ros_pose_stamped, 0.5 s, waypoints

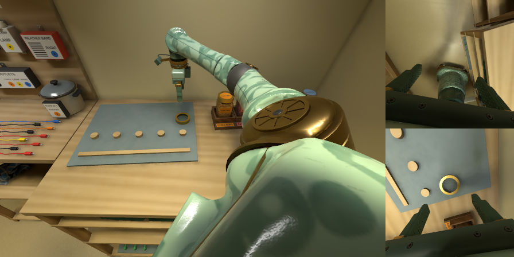R 459 -594 170, -1 -1 -100, 49 -87 0, 86. L 570 149 186, -3 0 -100, 0 -100 0, 110. Base. Head -59 45. Camera 87 -70 581, 36 -61 -70, -86 -51 0
right_pose: {position: {x: 0.4594, y: -0.5944, z: 0.1701}, orientation: {x: 0.968, y: 0.251, z: -0.005, w: 0.003}}
right_gripper: {position: 0.0863}
left_pose: {position: {x: 0.5698, y: 0.1493, z: 0.1860}, orientation: {x: -1.000, y: 0.000, z: 0.016, w: 0.001}}
left_gripper: {position: 0.1100}
base: {forward: 0.0000, left: 0.0000, turn_left: 0.000}
head: {pan: -1.035, tilt: 0.779}

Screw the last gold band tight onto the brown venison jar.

right_pose: {position: {x: 0.4583, y: -0.5948, z: 0.0281}, orientation: {x: 0.966, y: 0.259, z: -0.004, w: -0.004}}
left_pose: {position: {x: 0.5699, y: 0.1491, z: 0.1859}, orientation: {x: -1.000, y: 0.000, z: 0.016, w: 0.001}}
base: {forward: 0.0002, left: 0.0001, turn_left: 0.000}
